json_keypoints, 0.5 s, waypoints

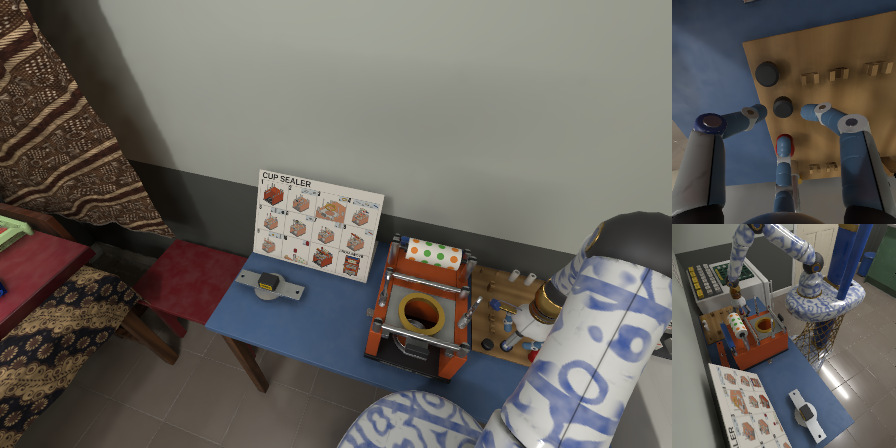R 470 -179 820, 0 0 -100, 78 -63 0, 45, tips 0 -30 146, 26 15 147, -26 15 147. Base. Camera 16 176 1605, 66 21 -72, 31 -95 0
{"arm": {"points": [470.0, -178.7, 940.1, 444.5, -158.3, 820.1, 494.9, -199.3, 820.1], "thumb": [0.0, -30.4, 146.4], "index": [26.3, 15.4, 146.7], "middle": [-26.4, 15.2, 147.0]}, "base": [0.0, 0.0, 0.000]}

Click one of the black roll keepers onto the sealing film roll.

{"arm": {"points": [467.8, -176.8, 904.6, 450.5, -162.0, 784.6, 486.4, -191.2, 784.7], "thumb": [0.0, -22.5, 147.3], "index": [17.5, 9.8, 146.8], "middle": [-17.0, 9.7, 147.0]}, "base": [0.2, 0.0, 0.000]}
